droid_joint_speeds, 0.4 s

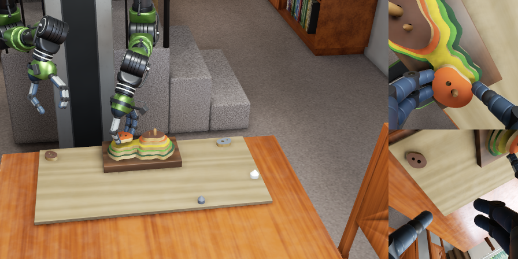R joints -32 -14 130 -35 -111 -45, 419 -97 206, 55 20 -81, 19 92 35, 53, tips 0 -35 146, 12 34 147, -12 34 147. L joints -10 -8 111 19 -68 151, 456 119 107, -2 0 -100, 79 -61 -1, 46, tips 0 32 145, 12 -31 147, -12 -32 146. Torso joints 686. Camera 1977 28 1096, -83 17 -54, 18 98 4

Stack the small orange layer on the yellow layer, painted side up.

[0.00, 0.00, 0.00, 0.00, 0.00, 0.00, 0.58, 0.000, 0.000, 0.000, 0.000, 0.000, 0.000, 0.000, 0.000, 0.000, 0.00, -0.01, -0.06, 0.01, 0.07, -0.02, 0.75, 0.000, 0.000, 0.000, 0.000, 0.000, 0.000, 0.000, 0.000, 0.000, 0.000]
